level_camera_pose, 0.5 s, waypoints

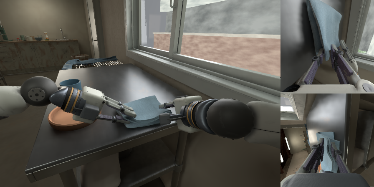R 92 247 385, -27 47 84, 14 88 -45, 20. L -42 242 348, 81 50 30, 47 -87 18, 20. Head 21 25. Camera 286, 0 43 90, 100 0 0
R523562346473547584514588455020 L489560337581550530547413518020 E500500

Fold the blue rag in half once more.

R523560337474548583514587454020 L484551337578557525558418505020
